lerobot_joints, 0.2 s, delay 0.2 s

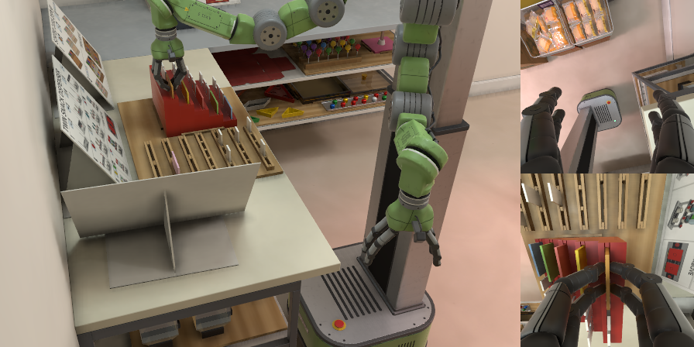R joints 12 21 34 59 118 150 106, 584 -300 1028, 0 0 -100, 100 1 0, 2, tips 19 -8 147, 18 10 146, -18 10 146, -18 -8 147. L joints 62 -28 65 74 125 141 -136, 244 506 971, 0 0 -100, 95 -32 0, 126, tips 18 74 147, 18 -74 147, -18 -74 147, -18 74 147. Torso joints 829. Base. Camera 840 1282 1872, -26 -76 -60, -95 32 2
{"right_j1.pos": 11.5, "right_j2.pos": 20.9, "right_j3.pos": 33.8, "right_j4.pos": 59.1, "right_j5.pos": 118.2, "right_j6.pos": 150.1, "right_j7.pos": 106.2, "right_grip.pos": 2, "right_thumb_x.pos": 18.5, "right_thumb_y.pos": -8.2, "right_thumb_z.pos": 146.6, "right_index_x.pos": 18.4, "right_index_y.pos": 9.8, "right_index_z.pos": 146.1, "right_middle_x.pos": -18.4, "right_middle_y.pos": 9.5, "right_middle_z.pos": 146.5, "right_ring_x.pos": -18.4, "right_ring_y.pos": -8.2, "right_ring_z.pos": 146.7, "left_j1.pos": 62.4, "left_j2.pos": -28.4, "left_j3.pos": 64.7, "left_j4.pos": 73.6, "left_j5.pos": 125.1, "left_j6.pos": 141.5, "left_j7.pos": -136.1, "left_grip.pos": 100, "left_thumb_x.pos": 18.4, "left_thumb_y.pos": 74.0, "left_thumb_z.pos": 146.6, "left_index_x.pos": 18.4, "left_index_y.pos": -74.1, "left_index_z.pos": 146.5, "left_middle_x.pos": -18.4, "left_middle_y.pos": -74.1, "left_middle_z.pos": 146.5, "left_ring_x.pos": -18.4, "left_ring_y.pos": 74.1, "left_ring_z.pos": 146.5, "t1.pos": 829.0, "forward.pos": 0.0, "left.pos": 0.0, "turn_left.pos": 0.0}

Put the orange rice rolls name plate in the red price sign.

{"right_j1.pos": 11.5, "right_j2.pos": 21.0, "right_j3.pos": 33.6, "right_j4.pos": 59.1, "right_j5.pos": 118.3, "right_j6.pos": 149.9, "right_j7.pos": 106.4, "right_grip.pos": 18, "right_thumb_x.pos": 18.5, "right_thumb_y.pos": -21.7, "right_thumb_z.pos": 146.8, "right_index_x.pos": 18.4, "right_index_y.pos": 23.1, "right_index_z.pos": 146.3, "right_middle_x.pos": -18.4, "right_middle_y.pos": 22.3, "right_middle_z.pos": 146.6, "right_ring_x.pos": -18.4, "right_ring_y.pos": -21.1, "right_ring_z.pos": 146.8, "left_j1.pos": 62.3, "left_j2.pos": -28.4, "left_j3.pos": 64.7, "left_j4.pos": 73.6, "left_j5.pos": 125.1, "left_j6.pos": 141.5, "left_j7.pos": -136.1, "left_grip.pos": 100, "left_thumb_x.pos": 18.4, "left_thumb_y.pos": 74.0, "left_thumb_z.pos": 146.6, "left_index_x.pos": 18.4, "left_index_y.pos": -74.1, "left_index_z.pos": 146.5, "left_middle_x.pos": -18.4, "left_middle_y.pos": -74.1, "left_middle_z.pos": 146.5, "left_ring_x.pos": -18.4, "left_ring_y.pos": 74.1, "left_ring_z.pos": 146.5, "t1.pos": 829.0, "forward.pos": 0.1, "left.pos": 0.1, "turn_left.pos": 0.0}
